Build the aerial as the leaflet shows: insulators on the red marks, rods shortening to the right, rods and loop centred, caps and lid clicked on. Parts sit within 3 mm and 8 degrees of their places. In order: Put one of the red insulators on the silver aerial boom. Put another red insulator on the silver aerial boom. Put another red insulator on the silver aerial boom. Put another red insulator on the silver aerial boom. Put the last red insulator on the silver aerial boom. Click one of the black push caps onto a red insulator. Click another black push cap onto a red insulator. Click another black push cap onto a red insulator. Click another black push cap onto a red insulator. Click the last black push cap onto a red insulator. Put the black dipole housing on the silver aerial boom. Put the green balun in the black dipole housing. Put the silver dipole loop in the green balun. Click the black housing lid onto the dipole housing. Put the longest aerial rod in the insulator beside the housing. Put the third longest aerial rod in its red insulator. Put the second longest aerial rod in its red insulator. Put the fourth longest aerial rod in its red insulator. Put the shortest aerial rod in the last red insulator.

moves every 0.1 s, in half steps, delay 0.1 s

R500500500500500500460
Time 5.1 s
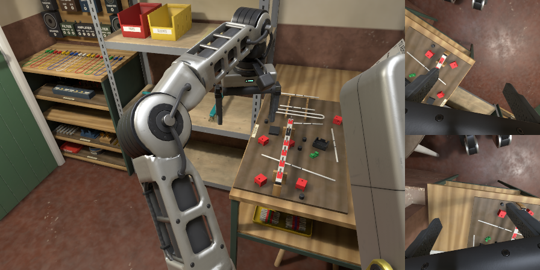C538 R597612368500600500400500498110e657569329 L519597388500600500400500498110e479557330

R495500504500502500460 L495498497
R487500513503504499460 L487496490500498500500
R474520528505508499472 L473512479500494500500
R460550543509514501500 L456540469500492500500e437514476
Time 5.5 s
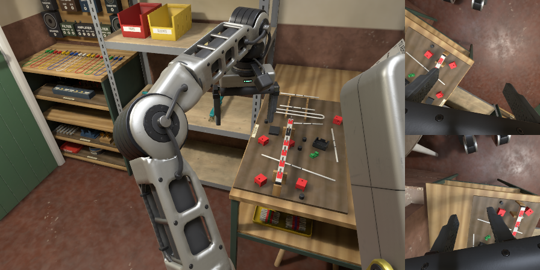C538 R595612370500600501400500500042e655568330 L518597386500600500400500497110e478557329

R452576553513522501500 L444564461500488500500e418528474
R449588558517528499500 L440578457500484500500e411542474
R449594558519530495500 L439584454500480500500e412550475
R450594559521532496500 L441588455498480499500e414562476
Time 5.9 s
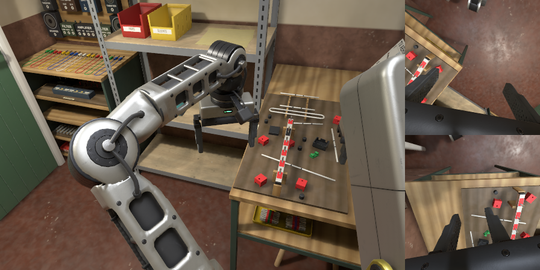C538 R585629381502599511402500518042e647569338 L506611377500600501401500487110e462562323

R452594557521534496500 L441586458498482499500e425564473
R452594557520532494500 L445584460500484500500e433568471
R454594557519530492500 L457574467500488500500e448562478
R455594555516526493500 L473556479
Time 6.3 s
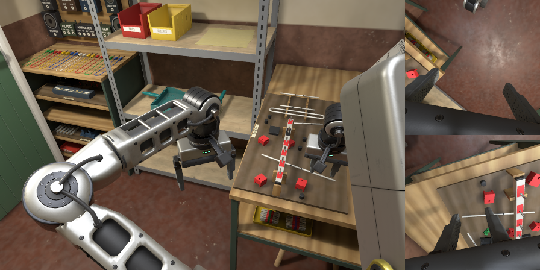C538 R574649393511597524409501541042e631572348 L493630368500600501404501474110e445576317

R467584548512520496500 L487534490499498502500
R479566534508512498500
R490538520505506499500
R498514508
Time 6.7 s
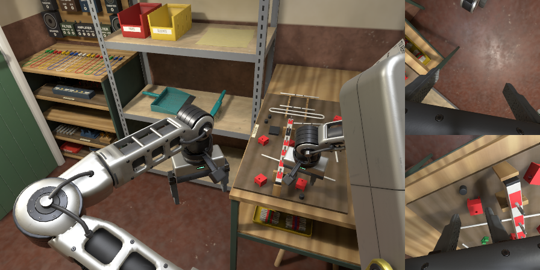C538 R568666402518594528415501552042e616581356 L491636366500600500404500472110e440582315

R499502502
L500500500
hold
R501508503
R503518507
R507532511
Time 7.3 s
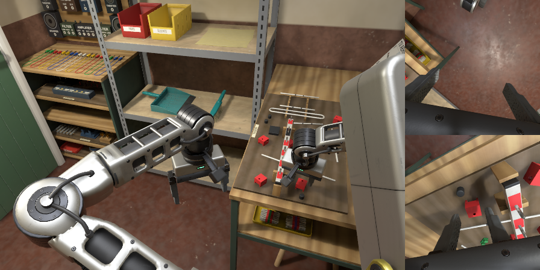C538 R568667403518594529415500553042e614583357 L491636366500600500404500472110e440582315

R510546515e506536513
R509546512e510542515
R505532510e506528509
R503516507e501510503
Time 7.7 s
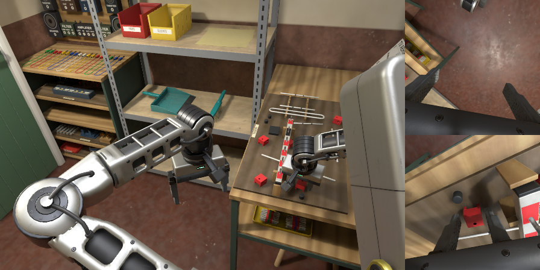C538 R569676406518594529415500553042e615591360 L491636366500600500404500472110e440582315

hold
hold
R500500500499500502460
R500500500500500500460
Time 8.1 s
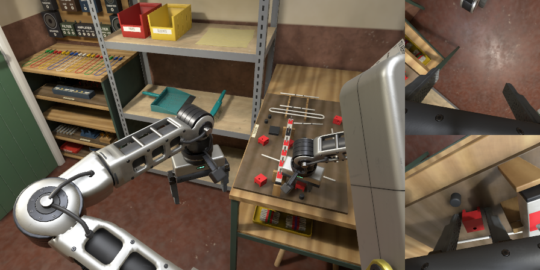C538 R570678406518594529415500553042e615591360 L491636366500600500404500472110e440582315

R500500500500500500470
hold
hold
hold
R500480500
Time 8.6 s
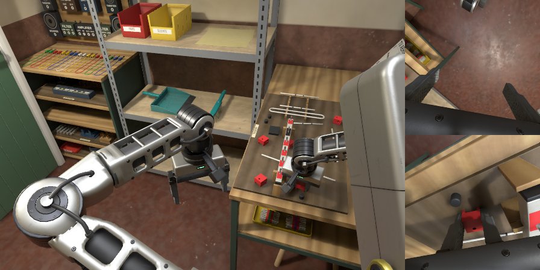C538 R570678406518594529415500552028e615591360 L491636366500600500404500472110e440582315

R499458502
R490436508500494500500
R482426517500490500500
R466422533500482500500
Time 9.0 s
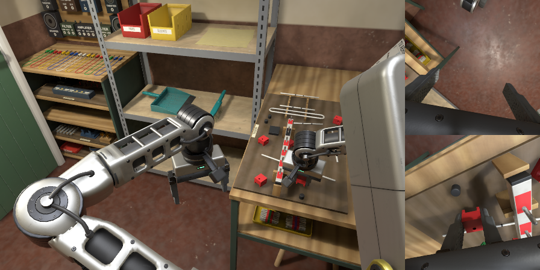C538 R569669407517594529414500551028e616588358 L491636366500600500404500472110e440582315

R453428547500476500500
R452446548500480500500
R456470541500486500500
R472498527500490500500
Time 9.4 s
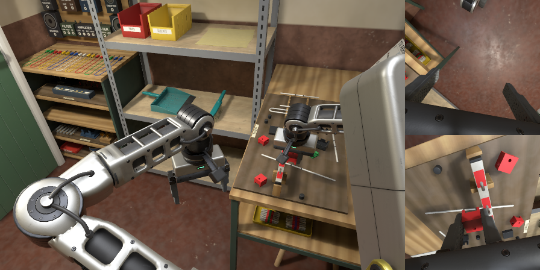C538 R559654417512594531407500537028e608587358 L491636366500600500404500472110e440582315

R485516514
R496516507
hold
hold
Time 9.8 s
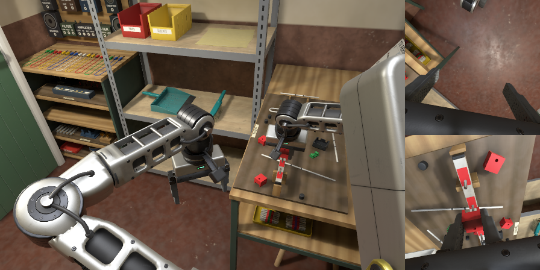C538 R556656420512594531406500534028e605590359 L491636366500600500404500472110e440582315

hold
R498508499497498501500
R498514499496498502500
R498520499
R500522500
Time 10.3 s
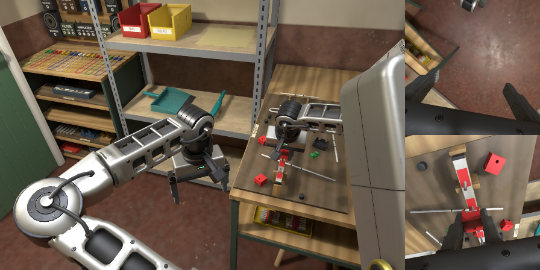C538 R556657420510595530406500533028e605591359 L491636366500600500404500472110e440582315

R500526500
R500528500
R500526500503500499500
R500520500504500498500
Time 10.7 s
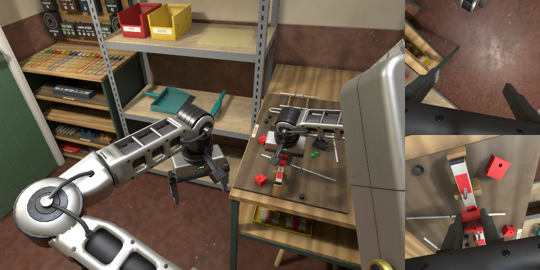C538 R556663420510595530406500533028e605594360 L491636366500600500404500472110e440582315

R500510500504500498500
hold
hold
R500502500500500500510
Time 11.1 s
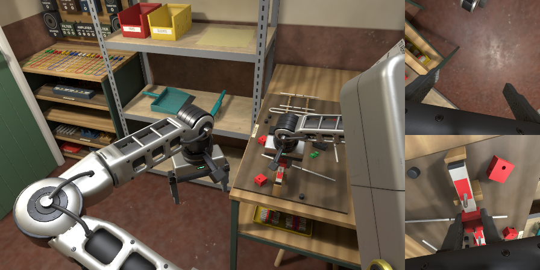C538 R556665420511594532406500533028e605594360 L491636366500600500404500472110e440582315

R500502500500500500507
hold
hold
hold
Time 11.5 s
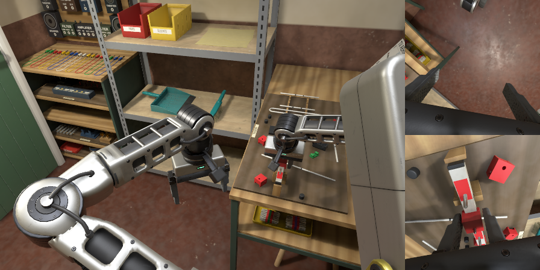C538 R556665420511594532406500533035e605594360 L491636366500600500404500472110e440582315

hold
R498476492
R496454484499502502500
R500442484493514503500
R510448487485530505500
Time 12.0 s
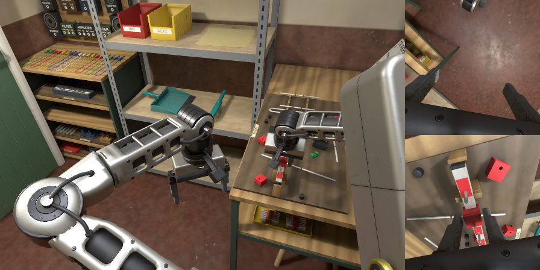C538 R555660418511594532406499534035e606591359 L491636366500600500404500472110e440582315

R525466501478548513500
R541486518473562518500
R546502525471570525500 L500500500
R538510525473574530500
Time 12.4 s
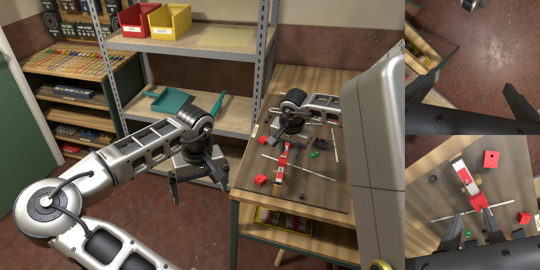C538 R560653418510599514422499563035e605592360 L491636366500600500404500472110e440582315

R534512525478576533500
R530514527483576536500
R530514532491576539500
R528514535497576540500e583506501
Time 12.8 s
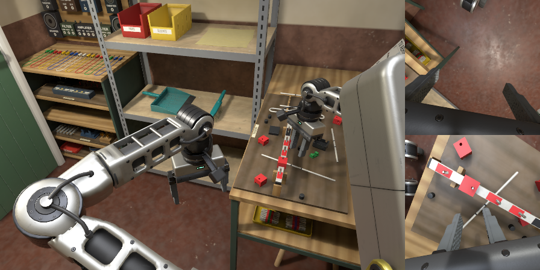C538 R568655424487599496469500595035e608601362 L491636366500600500404500472110e440582315

R526514539501576540500
R526514542506576541500
R528518547511576539500
R527522552518574536500
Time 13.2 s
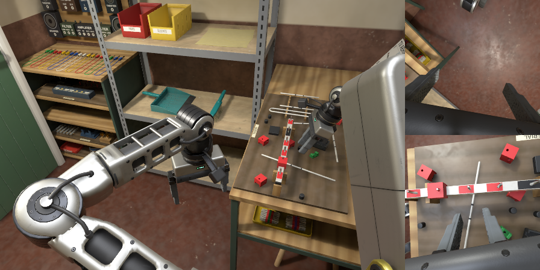C538 R574658432459591512526499596035e627603361 L491636366500600500404500472110e440582315

R523528556523572532500
R517530557523566528500
R508530549518548520500
R497526536513530510500
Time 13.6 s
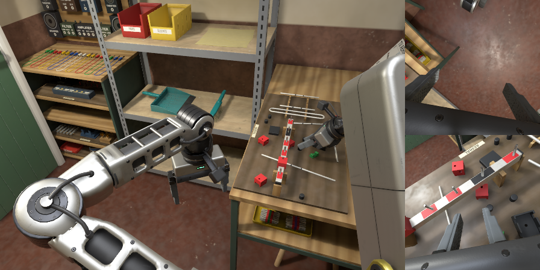C538 R579665446455573551575500566035e639605358 L491636366500600500404500472110e440582315

R495516520507514504500
hold
hold
hold
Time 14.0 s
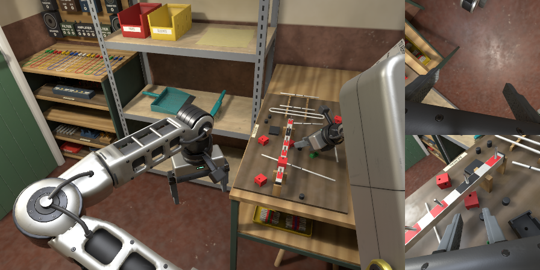C538 R578668449458569558581501558035e636605359 L491636366500600500404500472110e440582315

R494508506
R489518514501498498500
R482532526
R477538535
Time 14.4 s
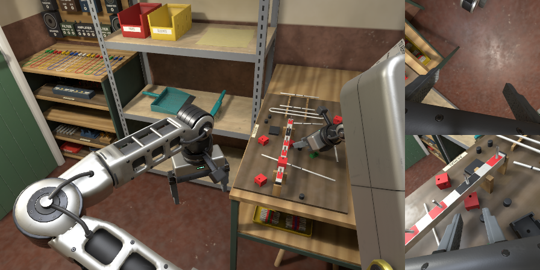C538 R577669451458569558581500559035e634607360 L491636366500600500404500472110e440582315

R479532527
R488520516
R496508507
hold
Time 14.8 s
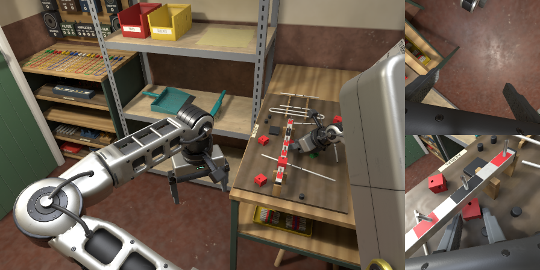C538 R573676456458569558581500559035e626617362 L491636366500600500404500472110e440582315

hold
R500498500500500500465
hold
hold
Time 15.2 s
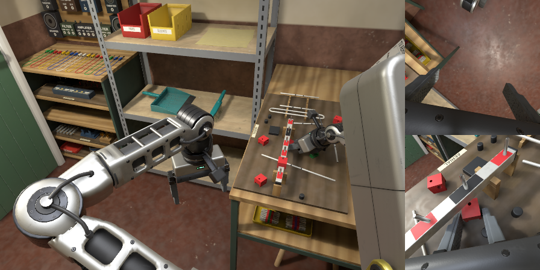C538 R573676456458569558581500559027e626617362 L491636366500600500404500472110e440582315

hold
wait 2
R505498503
R513496506
R519494507
